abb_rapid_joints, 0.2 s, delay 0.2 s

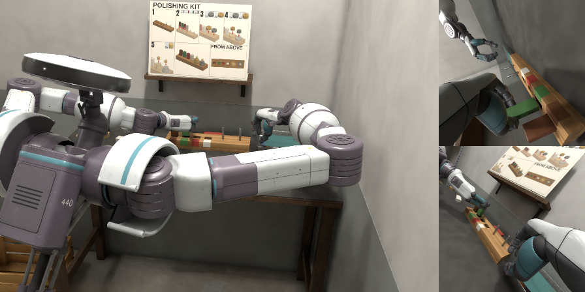R joints -47 122 79 89 127 -32 -40, 882 -249 909, 24 29 -93, 60 71 38, 25, tips 21 35 153, 30 80 155, 5 81 154. L joints 129 46 -105 116 -1 -47 16, 870 83 918, 94 26 -24, -27 96 -1, 25, tips 21 -36 153, 30 -81 154, 5 -81 154. Torso joints 275. Base. Camera -619 -655 1582, 84 33 -43, 37 -93 3
T_ROB_R: MoveAbsJ [-47.0,121.5,79.1,89.4,127.4,-31.7,-39.9], vmax, fine, tool0;
T_ROB_R: g_MoveTo 24.9;
T_ROB_R: Set_thumb [21.3,35.4,153.2];
T_ROB_R: Set_index [29.7,80.4,154.7];
T_ROB_R: Set_middle [5.4,81.0,154.1];
T_ROB_L: MoveAbsJ [129.1,46.1,-104.9,116.0,-0.8,-46.6,15.7], vmax, fine, tool0;
T_ROB_L: g_MoveTo 24.9;
T_ROB_L: Set_thumb [20.6,-35.8,152.8];
T_ROB_L: Set_index [29.6,-80.7,154.3];
T_ROB_L: Set_middle [5.2,-81.4,154.2];
Set_torso [275.2];
Set_base [0.0,0.0,0.0];

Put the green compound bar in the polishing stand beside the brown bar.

T_ROB_R: Set_thumb [21.3,35.5,153.2];
T_ROB_R: Set_middle [6.1,81.7,154.0];
T_ROB_L: MoveAbsJ [128.1,45.8,-104.7,115.5,-1.7,-46.6,16.0], vmax, fine, tool0;
T_ROB_L: g_MoveTo 9.9;
T_ROB_L: Set_thumb [21.2,-51.9,148.6];
T_ROB_L: Set_index [29.1,-69.6,151.2];
T_ROB_L: Set_middle [6.0,-75.5,151.8];
Set_base [0.1,0.0,0.0];
